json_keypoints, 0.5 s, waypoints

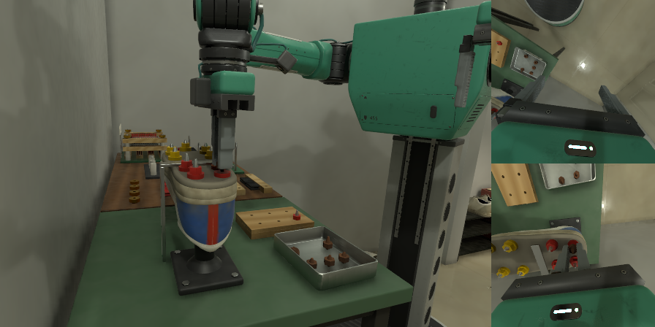R 717 -41 195, 1 0 -100, 34 94 1, 15. L 474 253 295, -1 0 -100, 0 100 0, 110. Camera 1001 299 286, -68 -70 -21, -72 69 4
{"right": {"points": [716.2, -41.8, 315.5, 711.1, -57.7, 195.4, 723.2, -24.8, 195.6]}, "left": {"points": [475.2, 253.2, 414.6, 474.3, 318.2, 294.6, 474.3, 188.2, 294.6]}}

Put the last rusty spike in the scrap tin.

{"right": {"points": [715.7, -42.6, 319.6, 716.7, -52.4, 199.6, 716.8, -32.3, 199.6]}, "left": {"points": [474.4, 252.5, 415.0, 473.7, 317.7, 295.1, 473.7, 187.7, 295.0]}}
